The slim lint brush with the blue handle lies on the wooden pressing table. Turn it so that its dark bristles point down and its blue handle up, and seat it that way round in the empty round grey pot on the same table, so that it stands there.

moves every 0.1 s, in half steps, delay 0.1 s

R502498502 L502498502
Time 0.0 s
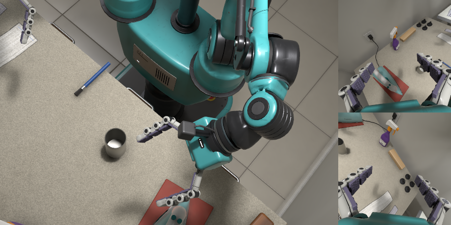C569 R424726375481564426406466495116e530678473 L510712300428565477469499595116e566672421

R502502502 L502502502
R502516502e500518500 L502516502e500518500
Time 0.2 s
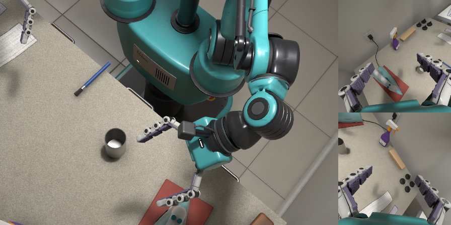C569 R424726375481564426406466494116e530678473 L510712300428565477469499595116e566672421

R502534502e500536500 L502534502e500536500
R500552502e498550500 L502552502e500550500
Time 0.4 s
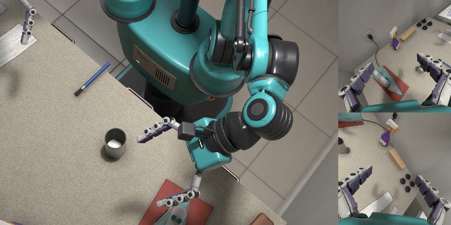C569 R424729375481564426406466494116e530680473 L510715300428565477469499595116e566674421

R500558502e498552500 L500558502e500554500
R500556502e498552500 L500556502e500552500
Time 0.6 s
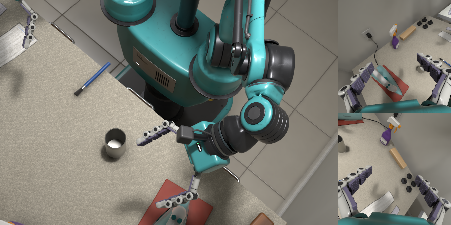C569 R424735375481564426406466494116e530684473 L510720300428565477469499595116e566679421

R502552502e500552500 L502552502e500552500
R502544502e500552500 L502544502e500552500
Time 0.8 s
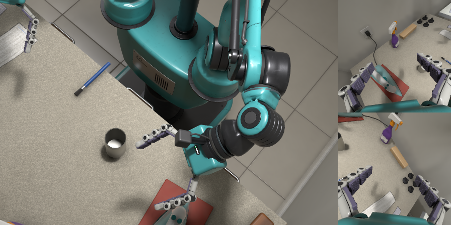C569 R424739375481564426406466495116e530689473 L510725300428565477469499595116e566683421

R502532502e502548502 L502530502e500548500
hold
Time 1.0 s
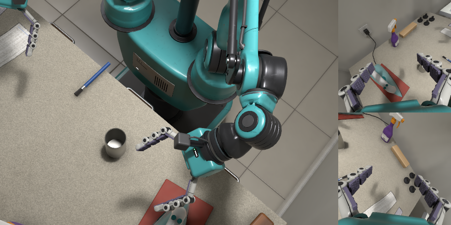C569 R424743375481564426406466495116e530693473 L510729300428565477469499595116e566688421

hold
hold
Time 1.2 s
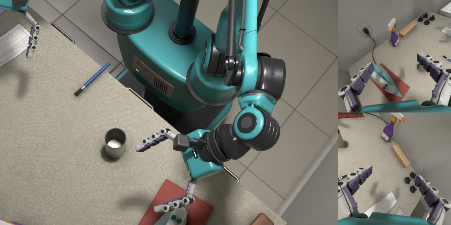C569 R424744375481564426406466495116e530695473 L510729300428565477469499595116e566689421

hold
hold
L492500510496498509460
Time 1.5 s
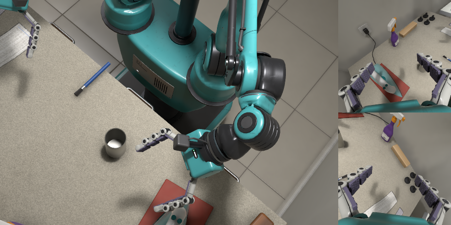C569 R424744375481564426406466495116e530695473 L510729300428565477469499595116e566689421

L481502522492496519460
L467504536485494530460
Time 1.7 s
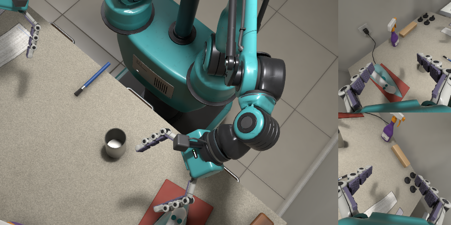C569 R424744375481564426406466494116e530695473 L509729300426563476469499595110e566690423

L459504546481494539460
L453504553480494543468
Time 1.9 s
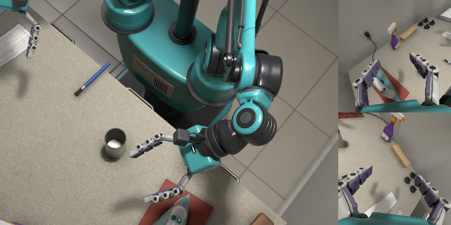C569 R424744375481564426406466494116e530695473 L506730303421555472467500594070e567692429

L451502557480494545500
L446502558480492545500
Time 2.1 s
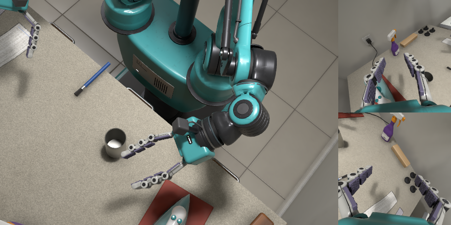C569 R424744375481564426406466495116e530695473 L502731308416543468465501594046e569695436

L443504561480490545500
L434512565480486543500
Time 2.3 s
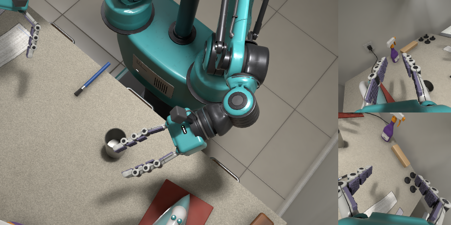C569 R424744375481564426406466495116e530695473 L497731313412529463462502593046e573699441

L429518572483484541500
L428528576488482534500
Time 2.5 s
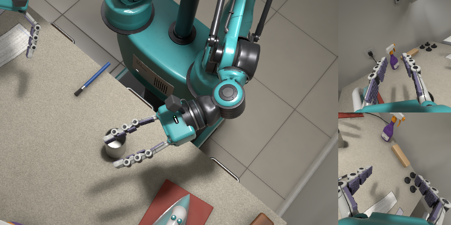C569 R424744375481564426406466494116e530695473 L491732318410516458458503591046e581702445

L432534577494480527500
L440538575498480518500
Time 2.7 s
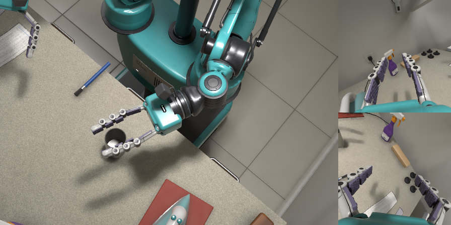C569 R424744375481564426406466494116e530695473 L485734324412505453453501588046e593705443

L451538573502482509500
L460534571505484503500
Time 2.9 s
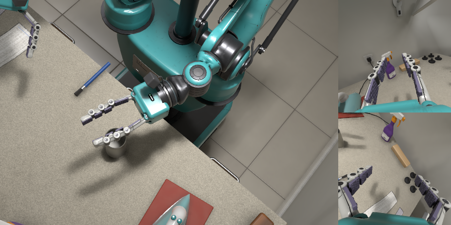C569 R424744375481564426406466494116e530695473 L480738331415500448448499585046e604706436

L464532572506484501500
L470536579509484498500
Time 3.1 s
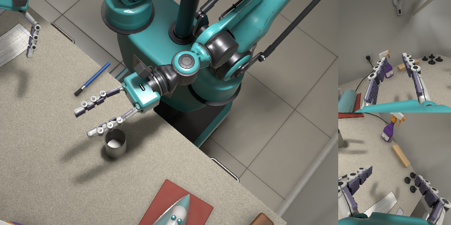C569 R424744375481564426406466494116e530695473 L476741337418500443443497582046e612706426

L476544589512484492500
L486554599517482487500
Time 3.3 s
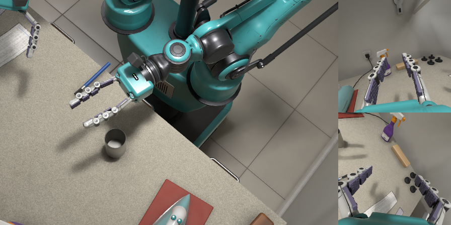C569 R424744375481564426406466494116e530695473 L474744343420502439439495579046e617705413

L495566607523482480500
L504578611526484475500
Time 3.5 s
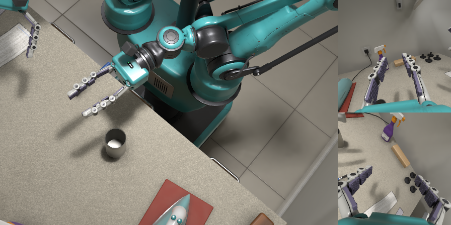C569 R424744375481564426406466495116e530695473 L473749352424507435435493576046e616703398

L512588611530488468500
L518594604531490464500
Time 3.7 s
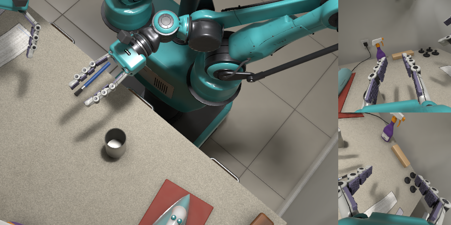C569 R424744375481564426406466495116e530695473 L473756361428518433431492572046e610700387

L520598597533492462500
L519598590535494463500
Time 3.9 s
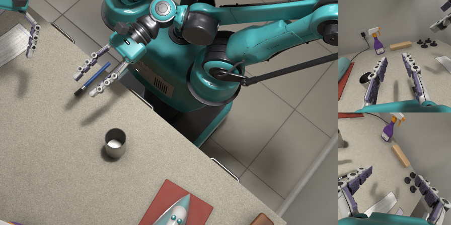C569 R424744375481564426406466495116e530695473 L475765370433531433428494569046e602696382

L518598586535496461500
R502496500 L518596584535498461500
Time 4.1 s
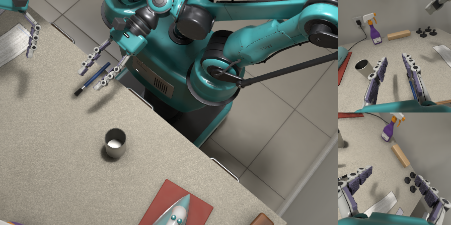C569 R424744375481564426406466495116e530695473 L477773378438544436426495567046e595693382

L518594586537498463500
L517586582534496465500
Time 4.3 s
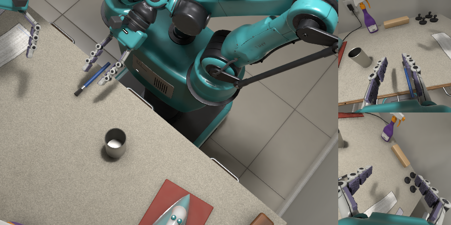C569 R424744375481564426406466495116e530695473 L478782385444557440425497567046e589691383

L517574573532496468500
L513558562524496475500
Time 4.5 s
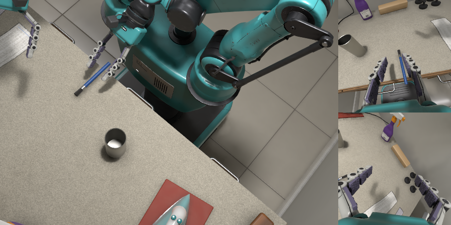C569 R424744375481564426406466495116e530695473 L480789392451568445424498565046e583689386

L510544547519498480500
L507528532513498487500
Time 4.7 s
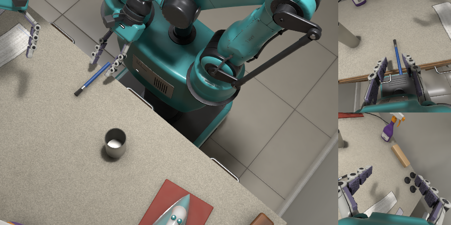C569 R424744375481564426406466495116e530695473 L481794397457575449424499565046e579688388

hold
hold
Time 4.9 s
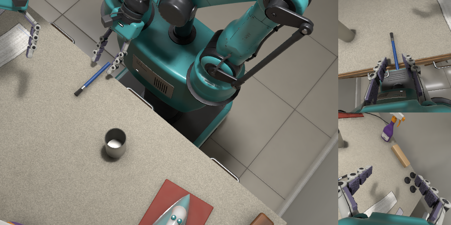C569 R424744375481564426406466495116e530695473 L481797399460578452423500564046e577687389

hold
hold
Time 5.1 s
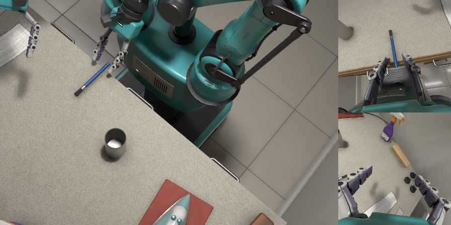C569 R424744375481564426406466495116e530695473 L482797400460579452423500564046e577687389

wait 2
L502496500
hold
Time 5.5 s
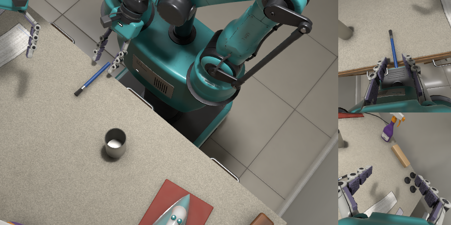C569 R424744375481564426406466495116e530695473 L482797400460579453423500564046e577687389

hold
hold
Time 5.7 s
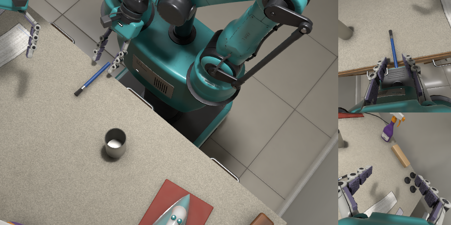C569 R424744375481564426406466495116e530695473 L482797400460579453423500564046e577687389

L502500500
L502504500
L502506500
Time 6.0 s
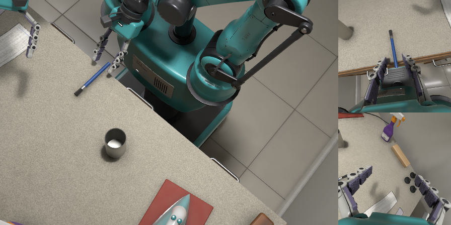C569 R424744375481564426406466495116e530695473 L482797400460579453423500564046e577687389

L502508500
L504510501
